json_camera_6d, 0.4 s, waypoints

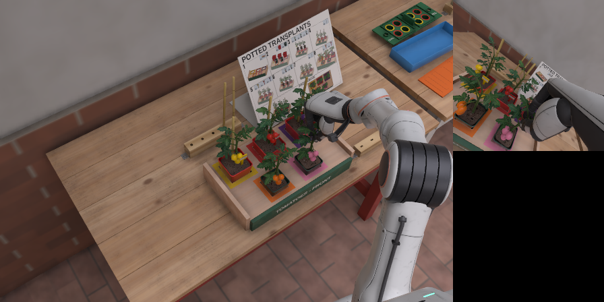R 265 -54 1404, -4 52 85, -57 -71 41, 0, tips 23 52 176, 23 76 179, 9 63 89, -15 61 79, -31 59 72. Base. Camera 2119, 0 -58 -82
{"arm": {"position": [0.265, -0.054, 1.404], "rotation": [-0.823, 0.467, -0.323, -0.567, -0.712, 0.415], "gripper": 0.000, "thumb": [0.023, 0.052, 0.176], "index": [0.023, 0.076, 0.179], "middle": [0.009, 0.063, 0.089], "ring": [-0.015, 0.061, 0.079], "little": [-0.031, 0.059, 0.072]}, "base": [0.000, 0.000, 0.000]}

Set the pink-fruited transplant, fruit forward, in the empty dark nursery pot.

{"arm": {"position": [0.265, -0.052, 1.407], "rotation": [-0.813, 0.478, -0.332, -0.581, -0.703, 0.410], "gripper": 0.000, "thumb": [0.024, 0.063, 0.173], "index": [0.025, 0.065, 0.175], "middle": [0.009, 0.063, 0.090], "ring": [-0.015, 0.062, 0.079], "little": [-0.030, 0.059, 0.073]}, "base": [0.000, 0.000, 0.000]}
